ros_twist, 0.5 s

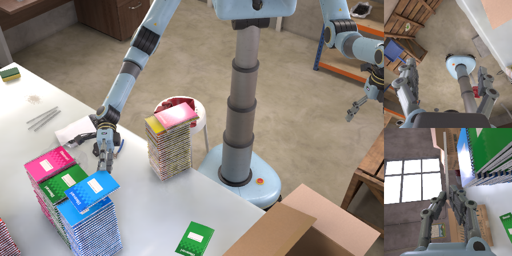R 619 -591 1073, 99 -4 -12, -12 1 -99, 6. L 615 240 1195, 0 0 -100, 0 -100 0, 104. Camera 1495 -399 2036, -73 8 -68, 11 99 -1

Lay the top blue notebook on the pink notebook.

right_twist: {linear: {x: -0.038, y: 0.027, z: 0.004}, angular: {x: 0.00, y: -0.01, z: 0.00}}
right_gripper: {position: 0.000}
left_twist: {linear: {x: 0.000, y: 0.000, z: 0.000}, angular: {x: 0.00, y: 0.00, z: 0.00}}
left_gripper: {position: 0.104}
